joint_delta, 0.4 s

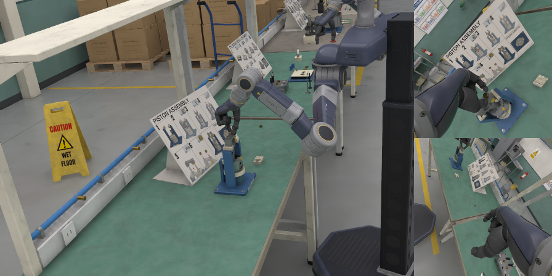R joints 83 94 -44 98 126 -102 -27, 342 -304 353, 0 0 -100, 50 87 0, 49, tips 15 3 125, 15 90 125, 6 44 74, -10 40 66, -22 39 60. L joints 103 68 -51 102 82 -95 -14, 338 496 215, 1 0 -100, -100 4 -1, 5, tips 9 -32 124, 22 -60 126, 7 -44 69, -10 -42 62, -22 -41 56. Torso joints 547. Base. Camera -644 1756 874, 61 -69 -39, -78 -61 -13

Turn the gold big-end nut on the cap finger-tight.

R500500500500500500500501t500500500i500500500m500500500r500499499l501500499 L500500500500500500500495t509490498i495511498m500500500r500500500l501500499 B500500500
